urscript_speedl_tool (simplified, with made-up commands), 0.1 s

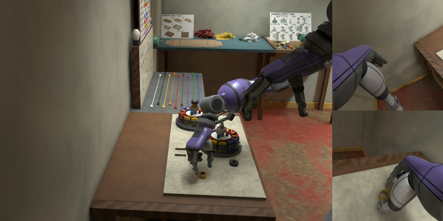R 133 631 978, 18 96 -20, -75 0 -66, 31, tips 15 15 125, 15 79 126, 6 43 74, -10 41 65. L 225 269 628, 0 100 0, 100 0 0, 96, tips 15 12 123, 21 -106 124, 4 -106 125, -13 -107 122. Base. Camera 684, 0 39 92, 100 -1 0

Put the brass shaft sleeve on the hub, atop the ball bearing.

right: speedl(in_tool([0.002, -0.002, 0.005, 0.00, 0.00, 0.00]), a=5)
right: rq_move(171)
right: set_thumb([0.000, 0.000, 0.000])
right: set_index([0.000, 0.000, 0.000])
right: set_middle([0.000, 0.000, 0.000])
right: set_ring([0.000, 0.000, 0.000])
left: speedl(in_tool([0.000, 0.000, 0.000, 0.00, 0.00, 0.00]), a=5)
left: rq_move(0)
left: set_thumb([0.000, 0.000, 0.000])
left: set_index([0.000, 0.000, 0.000])
left: set_middle([0.000, 0.000, 0.000])
left: set_ring([0.000, 0.000, 0.000])
set_base([0.000, 0.000, 0.00])
